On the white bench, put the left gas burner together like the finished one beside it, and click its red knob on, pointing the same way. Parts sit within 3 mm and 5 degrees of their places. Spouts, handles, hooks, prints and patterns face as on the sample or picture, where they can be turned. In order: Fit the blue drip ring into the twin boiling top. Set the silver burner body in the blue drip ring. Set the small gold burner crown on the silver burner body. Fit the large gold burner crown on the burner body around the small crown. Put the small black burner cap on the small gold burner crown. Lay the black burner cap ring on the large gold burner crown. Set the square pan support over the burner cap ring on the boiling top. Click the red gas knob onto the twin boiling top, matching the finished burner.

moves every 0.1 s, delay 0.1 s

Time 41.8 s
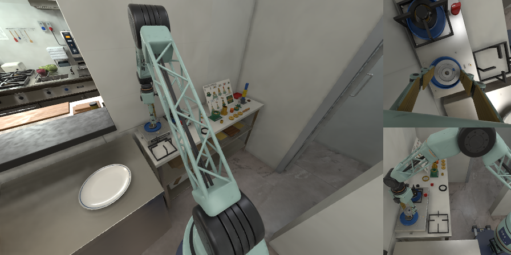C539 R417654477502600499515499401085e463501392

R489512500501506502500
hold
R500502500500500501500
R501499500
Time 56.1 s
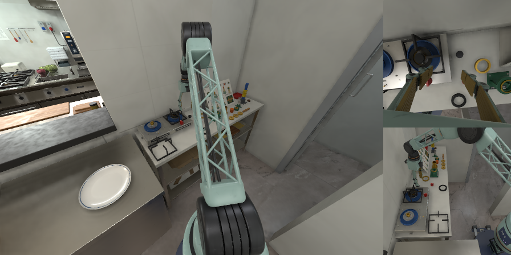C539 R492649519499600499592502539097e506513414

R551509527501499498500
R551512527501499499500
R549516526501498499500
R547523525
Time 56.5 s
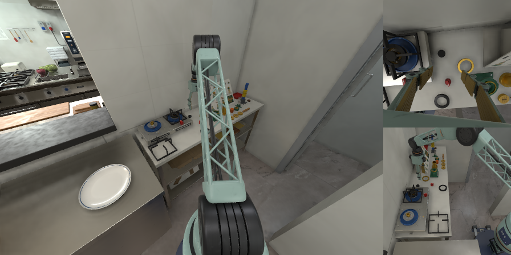C539 R514654530499600498591502541097e518525422

R542529523502499499500
R532538518502499499500
R522541512502498499500
R510535506
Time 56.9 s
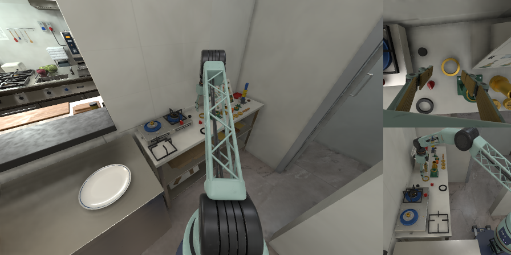C539 R527666538499600498591502542097e525536428

R504524502
R500510500
hold
hold
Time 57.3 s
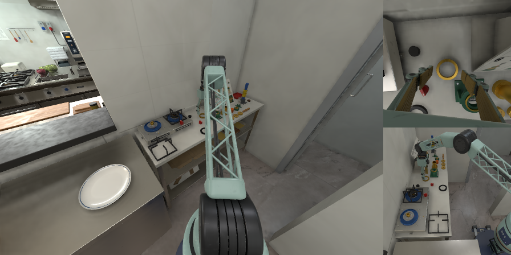C539 R529675538499600499590501543098e527543430

hold
R500506501
R500512501
R500518501
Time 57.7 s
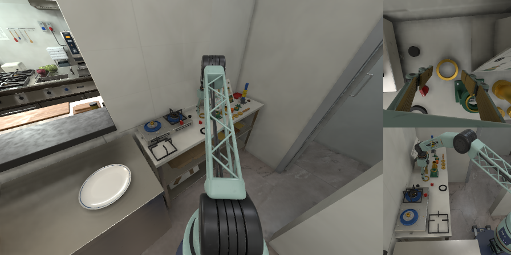C539 R529676539500600500590500543097e526544431

R500518500
R500513500
R500509500
hold
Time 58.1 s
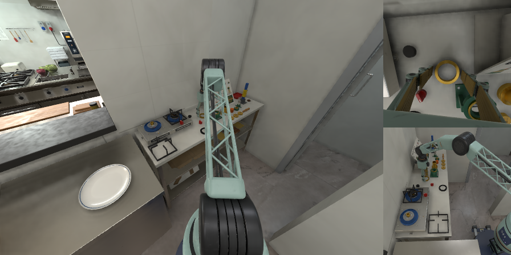C539 R529682539500600500590500543098e526547432

hold
hold
R500500500500500500476
hold
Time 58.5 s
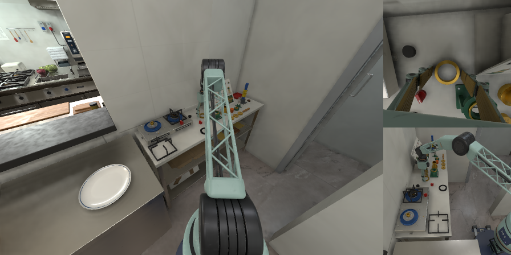C539 R529682539500600500590500543097e526547432

hold
hold
hold
hold
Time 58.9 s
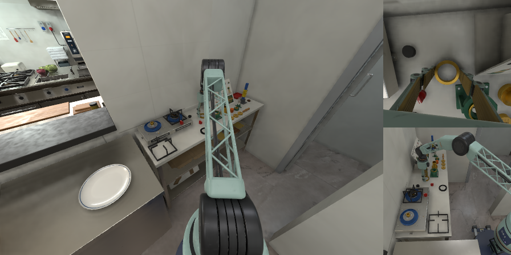C539 R529683539500600500590500543082e526547432

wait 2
R500493500
R499484500
R497469499
R494457497500501500500
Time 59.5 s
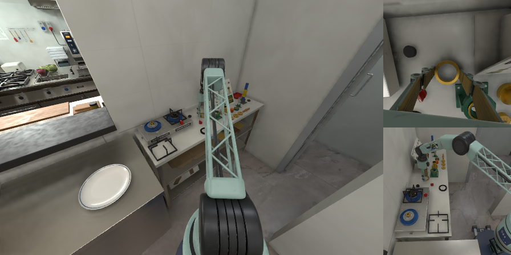C539 R529680539500600500590500543082e526545432

R485451492500502500500
R476452487499502500500
R466461482499502499500
R460467479498502500500
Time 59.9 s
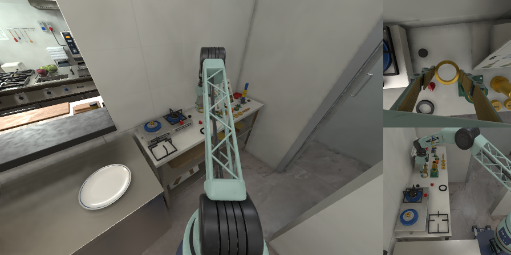C539 R522660535500600501591500541082e521528424

R455476476499503500500
R453481475
R452486474498502500500
R451488474498503501500
